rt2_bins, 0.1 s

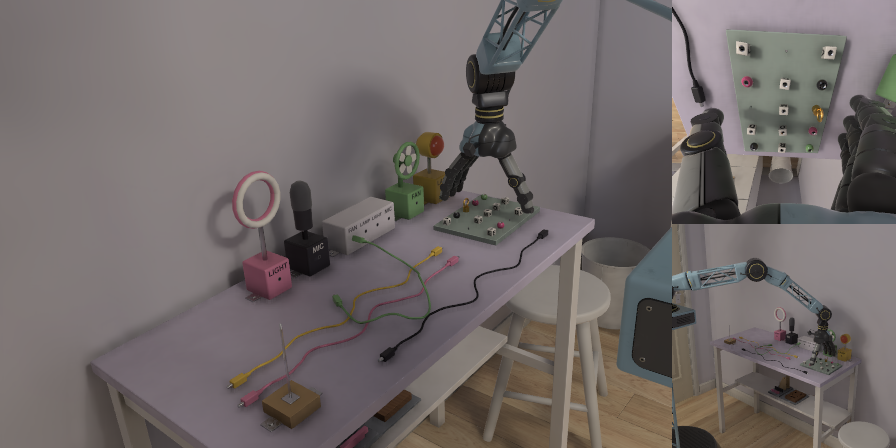R 730 -566 60, 1 0 -100, 100 1 1, 152, tips 0 -95 174, 30 94 176, 0 94 176, -30 95 175. Camera 45 647 625, 63 -66 -40, -75 -66 -9

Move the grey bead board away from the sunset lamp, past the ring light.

0 128 128 123 128 128 128 0 128 128 128 128 129 127 128 128 128 128 129 127
